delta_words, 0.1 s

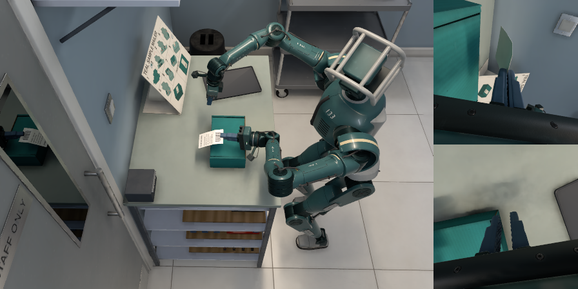R -51 1292 1159, -17 99 0, 2 1 100, 15. L 11 1298 961, -96 14 23, -14 -99 3, 0. Base. Camera 1438, -1 82 58, 100 1 0

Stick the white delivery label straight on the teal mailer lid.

R right 0 tipaway 0 L right 42 up 1 away 35 tipaway 0 close 1 B500500500
